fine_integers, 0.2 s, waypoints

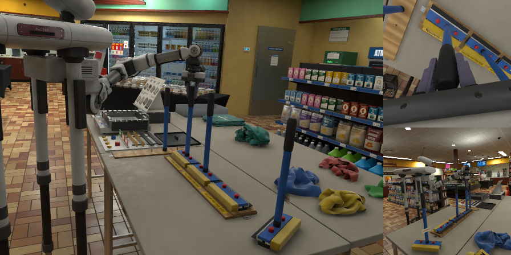R 749 -137 371, -1 1 -100, 36 -93 -1, 29. Base. Camera -420 -1160 583, 73 64 -24, 66 -74 6
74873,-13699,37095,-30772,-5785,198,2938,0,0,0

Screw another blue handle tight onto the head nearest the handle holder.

74874,-13701,36995,-31223,2652,251,2281,-19,-12,-1
